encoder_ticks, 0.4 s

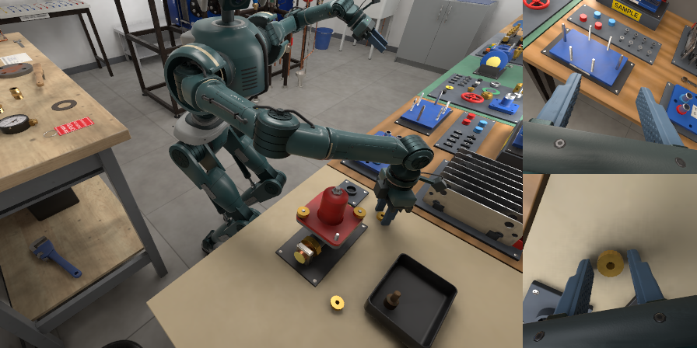R joints 90 26 -101 55 -84 81 4, 608 -222 799, 0 1 -100, 42 -91 -1, 38. L joints 122 92 -99 128 -111 64 40, 464 381 1047, 84 0 -55, 0 -100 -1, 60. Torso joints 281. Base. Camera 503 -777 1354, -31 67 -67, 90 43 1
3069,2345,904,2676,1094,2966,2090,38,3441,3100,925,3506,782,2778,2508,60,281,0,0,2048

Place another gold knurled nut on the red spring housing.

3069,2346,904,2676,1094,2966,2091,1,3441,3100,925,3506,782,2778,2508,60,281,0,0,2048
